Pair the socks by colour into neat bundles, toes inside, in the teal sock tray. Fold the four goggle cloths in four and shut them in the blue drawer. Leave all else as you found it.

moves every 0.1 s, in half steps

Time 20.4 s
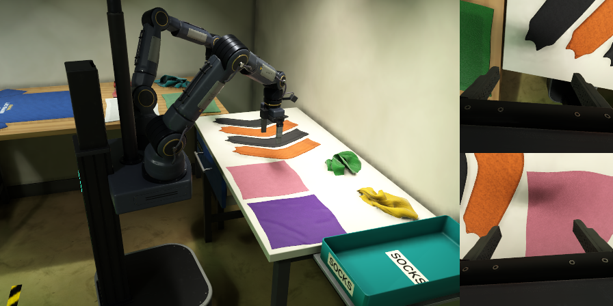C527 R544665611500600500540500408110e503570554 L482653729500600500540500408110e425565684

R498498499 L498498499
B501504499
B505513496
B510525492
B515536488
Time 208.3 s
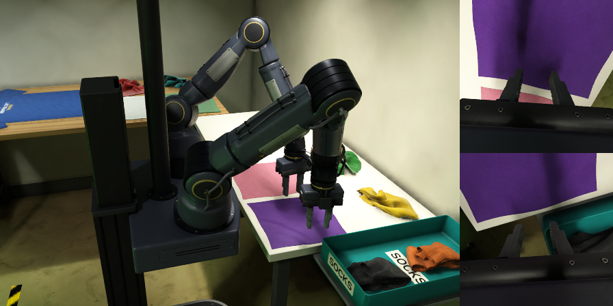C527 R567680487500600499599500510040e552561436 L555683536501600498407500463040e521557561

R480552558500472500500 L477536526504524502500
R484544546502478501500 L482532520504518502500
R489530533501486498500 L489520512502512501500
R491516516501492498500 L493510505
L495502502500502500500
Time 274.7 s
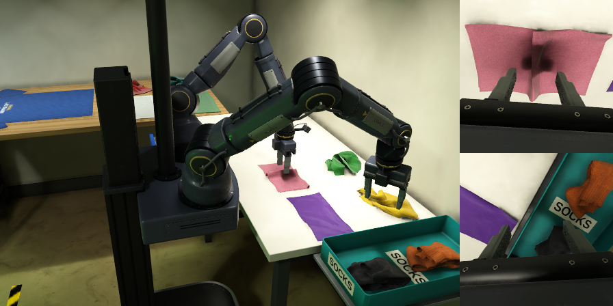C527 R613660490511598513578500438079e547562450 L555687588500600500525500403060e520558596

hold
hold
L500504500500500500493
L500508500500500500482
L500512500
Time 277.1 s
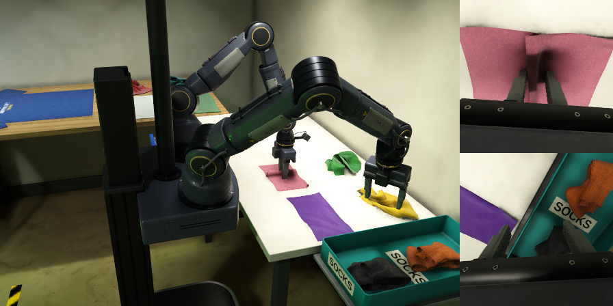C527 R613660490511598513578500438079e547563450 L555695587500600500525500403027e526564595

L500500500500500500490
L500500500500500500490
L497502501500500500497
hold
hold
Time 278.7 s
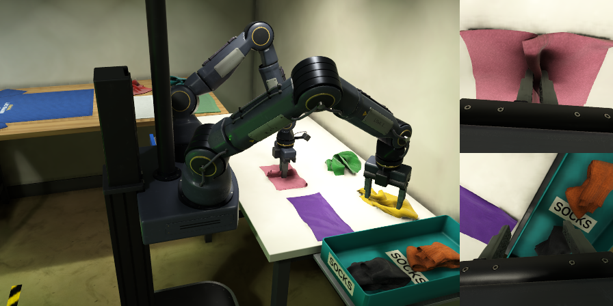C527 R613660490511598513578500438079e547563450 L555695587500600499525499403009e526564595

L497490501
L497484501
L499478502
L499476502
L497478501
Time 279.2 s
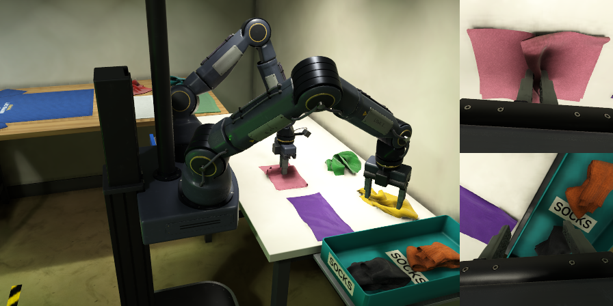C527 R613660490511598513578500438079e547562450 L555691588500600499525499403009e523561596

L498482499
L498486499
hold
L499498502
hold
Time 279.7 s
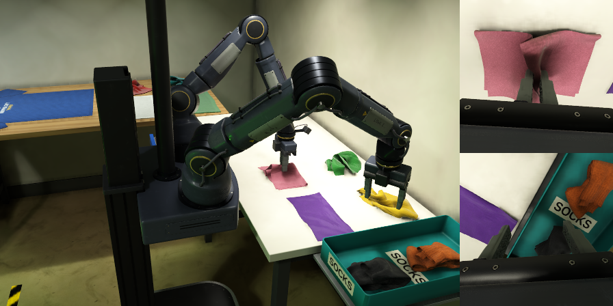C527 R613660490511598513578500438079e547562450 L555688587500600499525499403009e521559596

hold
L497502501
L497508501
L497514501
L499516502
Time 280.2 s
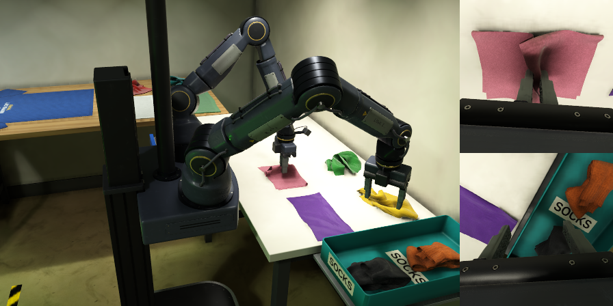C527 R613660490511598513578500438079e547562450 L555690587500600499525499403009e522560596

L497516501
L497516501
L498514499
L498510499
L497504501
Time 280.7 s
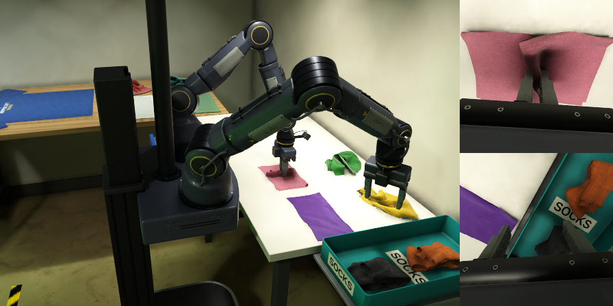C527 R613660490511598513578500438079e547562450 L555694587500600499525499403009e525563595

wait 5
L498500499
hold
hold
hold
L500498500501500498531
hold
hold
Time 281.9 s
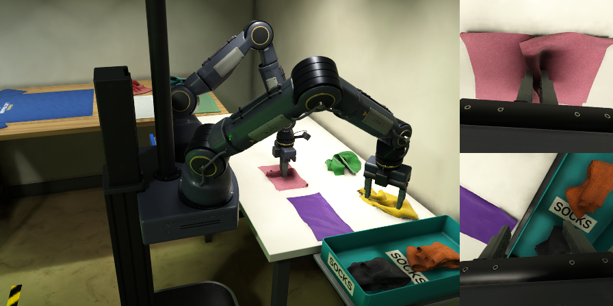C527 R613660490511598513578500438079e547562450 L555694587501600500525500403015e525563595

hold
hold
hold
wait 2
L496498498
L496498495500500500495
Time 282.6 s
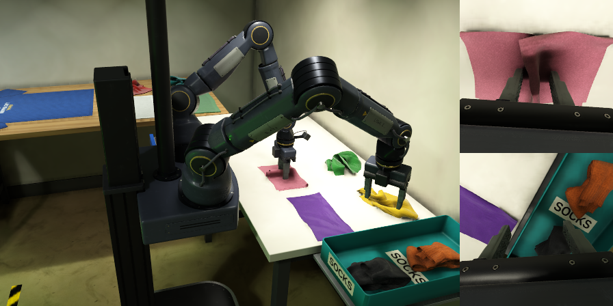C527 R613660490511598513578500438079e547562450 L555694587500600500525500403040e525563594

L496502495
L496504495
L497506496
L498506499
hold
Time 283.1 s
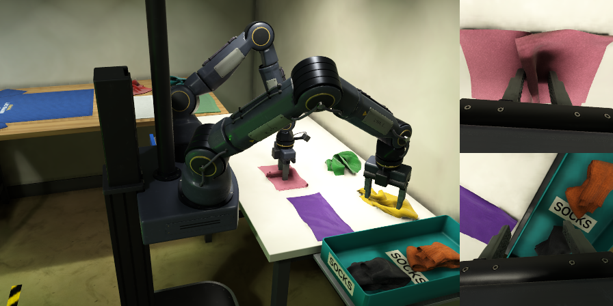C527 R613660490511598513578500438079e547562450 L555695586500600500525500403035e526563593

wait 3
L497502501500500500490
L497502501500500500490
L497502501500500500490
L497502501500500500490
hold
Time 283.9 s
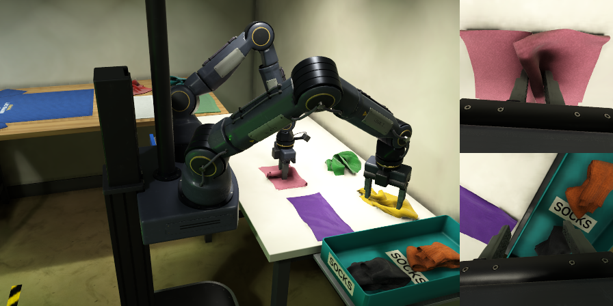C527 R613660490511598513578500438079e547563450 L555695586500600500525500403022e526564593

hold
L497502501500500500490
hold
L497504501500500500497
hold
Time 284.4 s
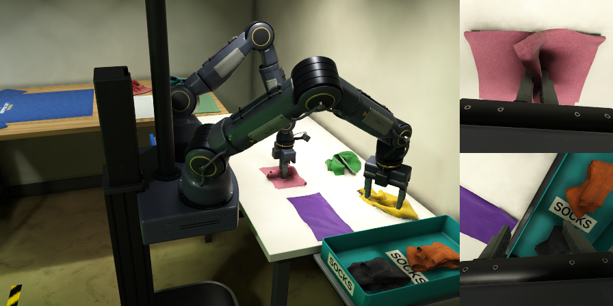C527 R613660490511598513578500438079e547563450 L555695586500600500525500403010e526564593

L497502501500500500495
L497502501500500500495
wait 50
L497498501
L497490501
L497482501
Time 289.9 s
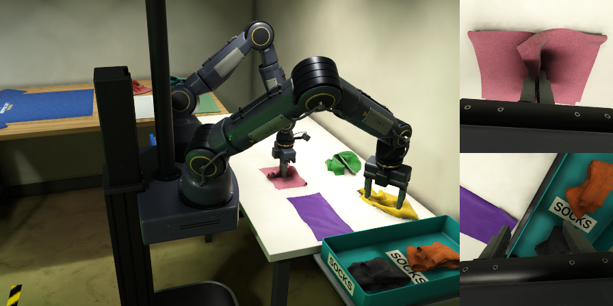C527 R613660490511598513578500438079e547563450 L555695586500600500525500403003e526563593

L497474501
L500472500
L498474499
L497478501
L497484501
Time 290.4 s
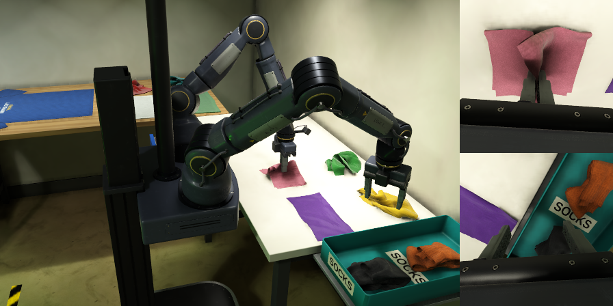C527 R613660490511598513578500438079e547562450 L555688586500600500525500403003e521558594

hold
hold
hold
L499498502
hold
L497490501
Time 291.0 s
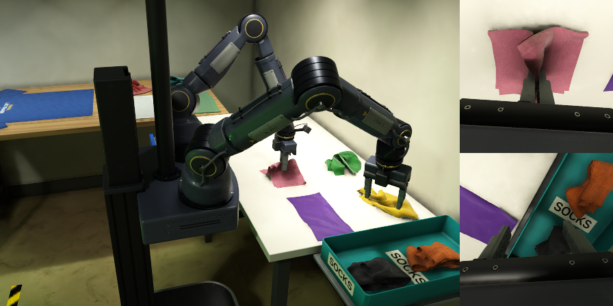C527 R613660490511598513578500438079e547562450 L555686586500600500525500403003e520558594

L495480502
L494470503
L494462503
L492460502
L491458504
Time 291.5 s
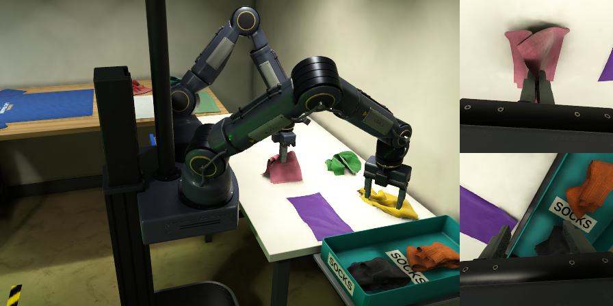C527 R613660490511598513578500438079e547562450 L553677587500600500525500403003e514552595

L493458505
L494460503
L492460502
L491460504
L494468503
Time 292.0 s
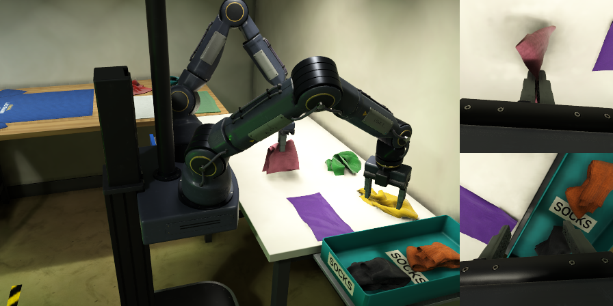C527 R613660490511598513578500438079e547563450 L552666588500600500525500403003e505546597

L496476503
L497486501
hold
hold
hold
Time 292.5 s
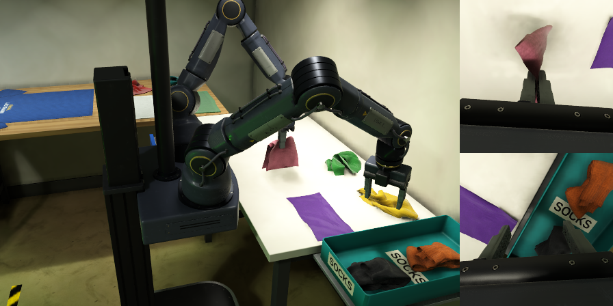C527 R613660490511598513578500438079e547563450 L552664588500600500525500403003e502545598

hold
hold
hold
hold
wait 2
L482500516
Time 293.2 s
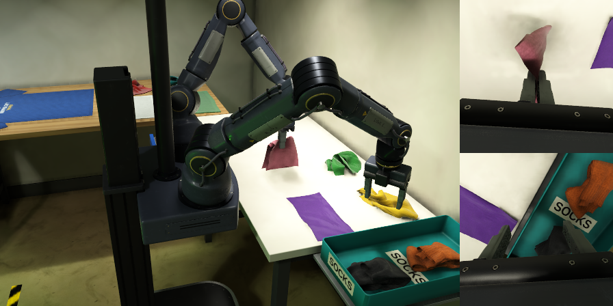C527 R613660490511598513578500438079e547563450 L551664588500600500525500403003e502545598

L466500534
L447498551500498500500
L434498562
L431500569
L430500571500498500500
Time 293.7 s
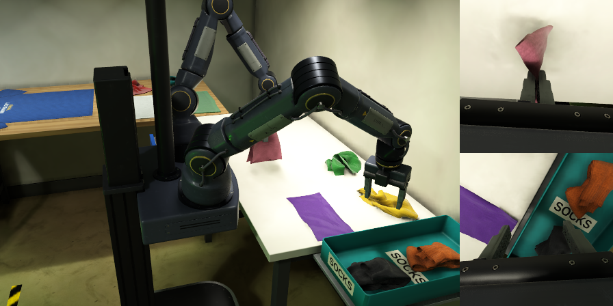C527 R613660490511598513578500438079e547563450 L535664604500600500526500403003e491542605

L429498568
L428498570
L432500568500498500500
L430500571
L431500569
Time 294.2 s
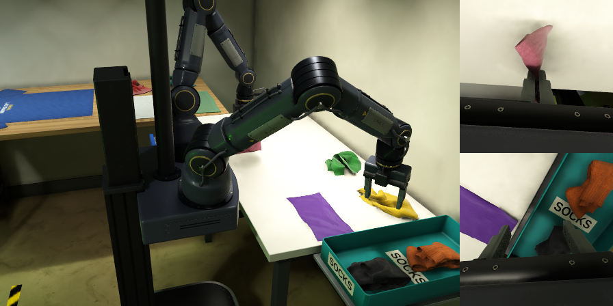C527 R613660490511598513578500438079e547563450 L516664623501600500527499404003e476540611

L431498569
L431498569501498503500
L431500569
L431500569
L432498570
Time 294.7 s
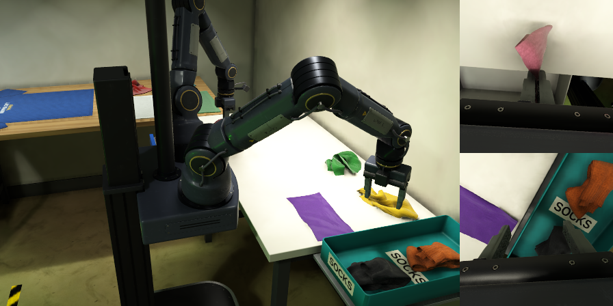C527 R613660491511598513578500438079e547563450 L497664642500600500528500404003e467540614

L430500571
L431502569
L431502569
L429502568
L430504567
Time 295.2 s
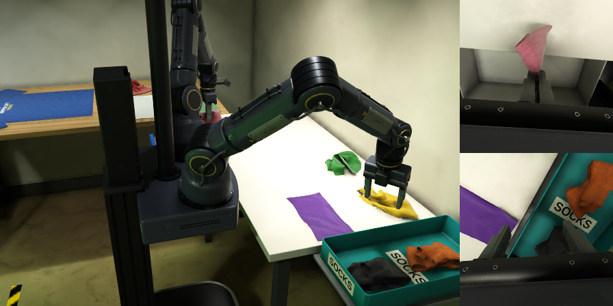C527 R613660491511598513578500438079e547563450 L478665662500600500528500404003e464542618

L430506567
L431508569
L430508571
L432510570
L434512571
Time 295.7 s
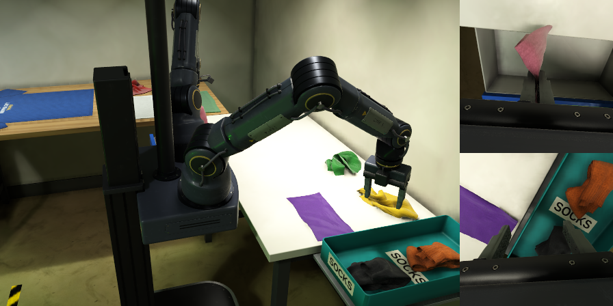C527 R613660491511598513578500438079e547563450 L461667679500600499528500404003e464549629

L439516571
L447518569
L468510542
L488502514
hold
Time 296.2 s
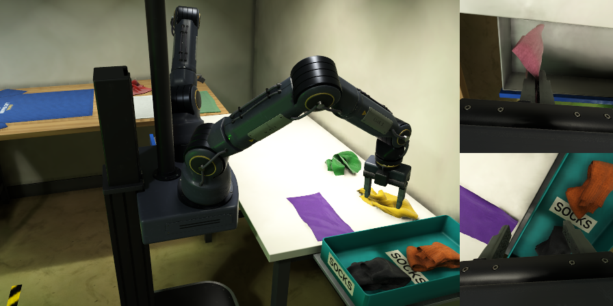C527 R613660491511598513578499438079e547563450 L450671693500600500528500404003e462557639

hold
L499498497
hold
L499498497
hold
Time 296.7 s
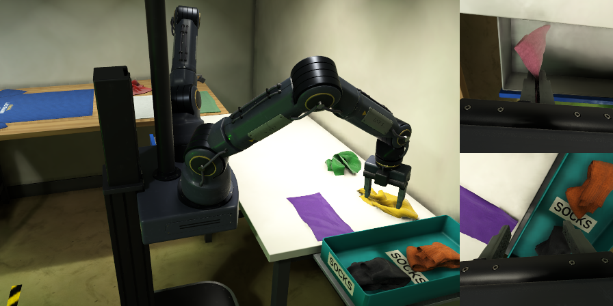C527 R613660491511598513578499438079e547563450 L450671693500600500528500404003e462557638

hold
hold
L487518520
L474538543
L474554547
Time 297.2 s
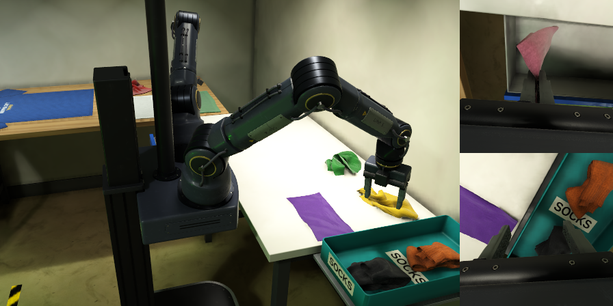C527 R613660491511598513578500438079e547563450 L447676699499600500528500404003e462562643

L477558542501500498500
L482560533
L484566530
L487568525
L487570520
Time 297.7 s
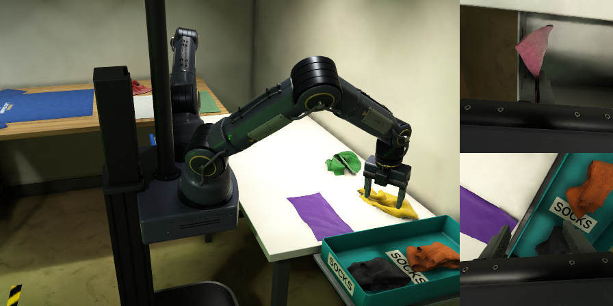C527 R613660491511598513578500438079e547563450 L443695708500600499528499404003e459579654

L491568513
L496568507
L499562502508500502500
L499560497514500503500
L501556494519500506500
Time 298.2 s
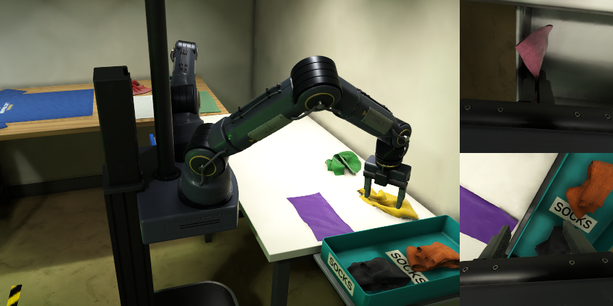C527 R613660491511598513578499438079e547563450 L442713709498600506528507404003e457593659

L501556489521500507500
L505546478522500505500
L507538465522500505500
L511532458521500507500
L513530455521500507500
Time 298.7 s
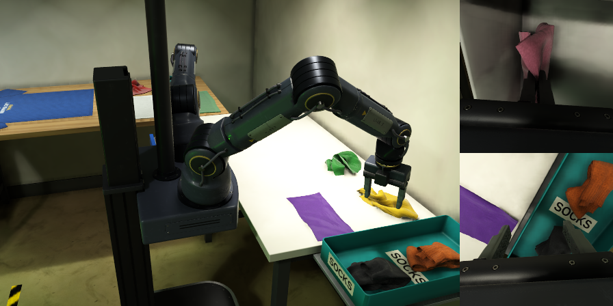C527 R613660491511598513578499438079e547563450 L444725702492596526527527408003e457595660

L513530455522500505500
L509532457520500504500
L509534457519500506500
L511534458519500506500e492542507
L512534457518500505500e490546506
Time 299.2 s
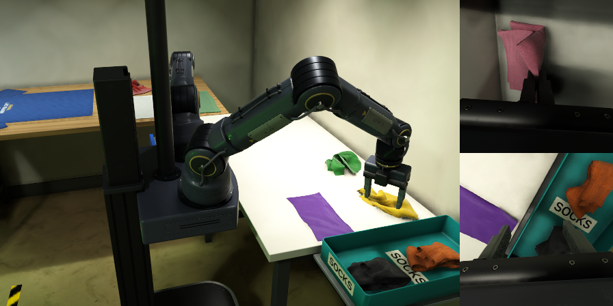C527 R613660491511598513578499438079e547563450 L448734691488590542525544414003e454603661

L509532459518500505500
L509526466514500503500
L506518476510500503500
L503510486
hold
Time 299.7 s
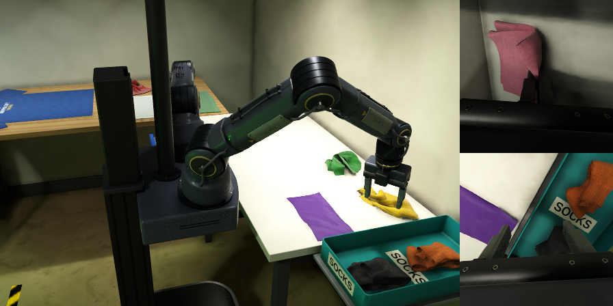C527 R613660491511598513578499438079e547563450 L450740684484584553524555420003e454613662

hold
L501502494498500499500
L499502493498500499513
L501504489
L502504488
hold
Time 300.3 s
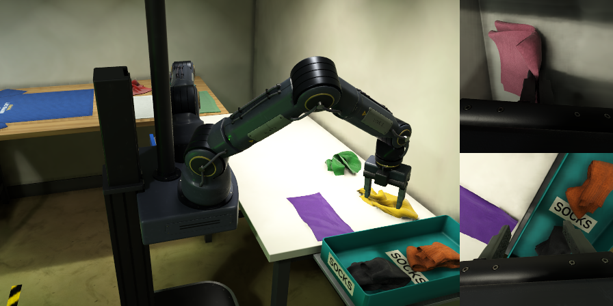C527 R613660491511598513578499438079e547563450 L450740683484583553524555420003e454613662

hold
hold
hold
hold
hold
hold
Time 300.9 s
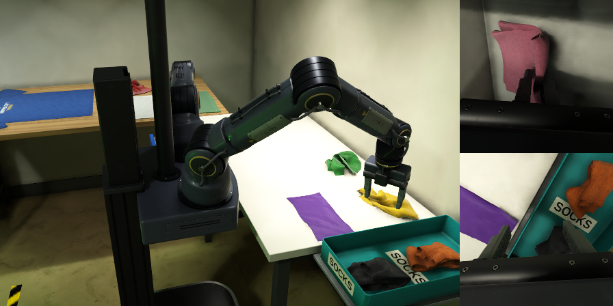C527 R613660491511598513578499438079e547563450 L450739684484583554523556421013e454613662

L505508478492500498500
L506506472488500496500
L508504468484500496500
L509500466481500494512
L508490468477500492500
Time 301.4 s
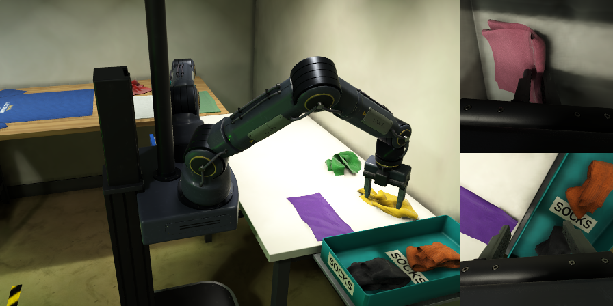C527 R613660491511598513578499438079e547563450 L451739679486587547525549416016e454611662

L505476478473500492523
L502464483471500491500
L503454486471500491521
L501440485471500491500
L503430486471500491500
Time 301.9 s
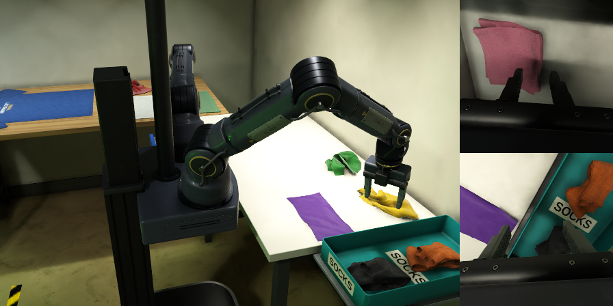C527 R613660491511598513578499438079e547563450 L453729674494597522528523407040e455593659

L502422488473500492500
L502418488474500493500
L501416489481500494500
L501420494486500497500e524436468
L499434497492500498500e522448471
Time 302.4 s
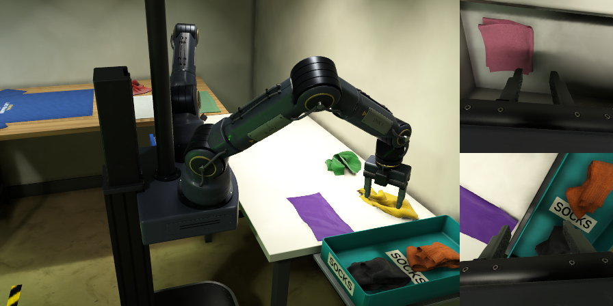C527 R613660491511598513578499438079e547563450 L453707671499600502529502404040e460573650

L499454497496500498500
L496476498
L498492499
hold
hold
hold
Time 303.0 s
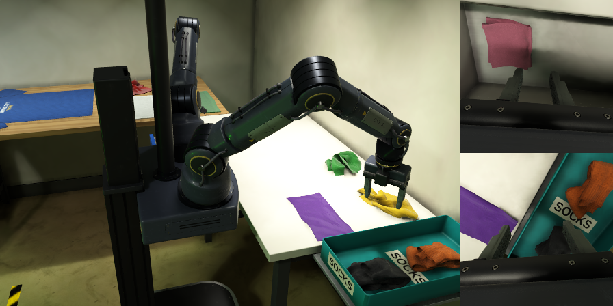C527 R613660491511598513578499438079e547563450 L453701671500600500529500404040e462568647

hold
hold
L499500502
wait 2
L499498497
hold
L502488496
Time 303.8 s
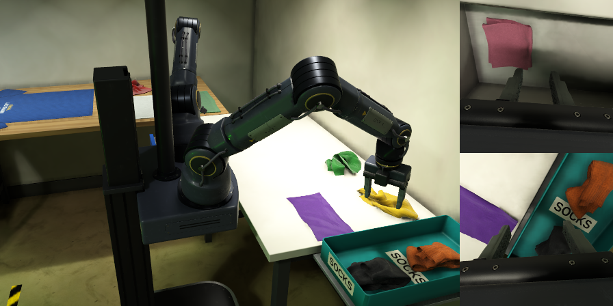C527 R613660491511598513578499438079e547563450 L453701671500600500529500404040e462568647

L507470492
L512446486
L520422479
L532420470
L546432457
